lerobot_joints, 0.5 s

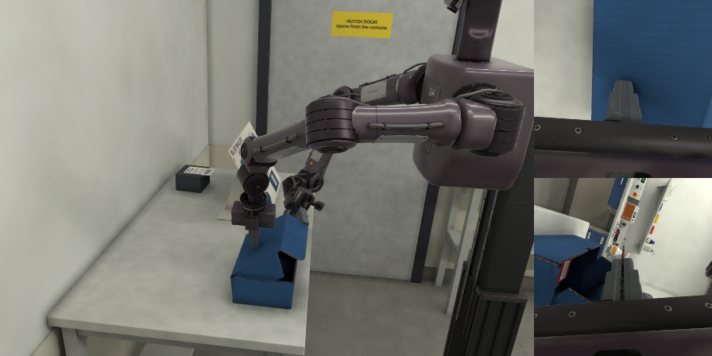R joints 69 39 -141 71 54 61 -36, 408 -94 142, -21 97 -11, -44 0 90, 2. L joints 91 13 -119 73 -52 14 63, 540 20 131, -1 -20 -98, -100 2 1, 0. Torso joints 894. Base. Camera 412 1073 742, 9 -93 -37, -99 -11 3
{"right_j1.pos": 68.6, "right_j2.pos": 39.0, "right_j3.pos": -140.5, "right_j4.pos": 71.2, "right_j5.pos": 53.5, "right_j6.pos": 60.9, "right_j7.pos": -35.8, "right_grip.pos": 2, "left_j1.pos": 90.6, "left_j2.pos": 12.9, "left_j3.pos": -118.9, "left_j4.pos": 72.8, "left_j5.pos": -51.8, "left_j6.pos": 14.4, "left_j7.pos": 62.8, "left_grip.pos": 0, "t1.pos": 893.7, "forward.pos": 0.0, "left.pos": 0.0, "turn_left.pos": 0.0}

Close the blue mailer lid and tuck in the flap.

{"right_j1.pos": 70.4, "right_j2.pos": 40.5, "right_j3.pos": -140.4, "right_j4.pos": 74.7, "right_j5.pos": 41.5, "right_j6.pos": 53.2, "right_j7.pos": -78.9, "right_grip.pos": 0, "left_j1.pos": 90.2, "left_j2.pos": 13.1, "left_j3.pos": -119.0, "left_j4.pos": 73.6, "left_j5.pos": -51.5, "left_j6.pos": 13.2, "left_j7.pos": 63.5, "left_grip.pos": 0, "t1.pos": 893.4, "forward.pos": -0.1, "left.pos": 0.1, "turn_left.pos": 0.0}
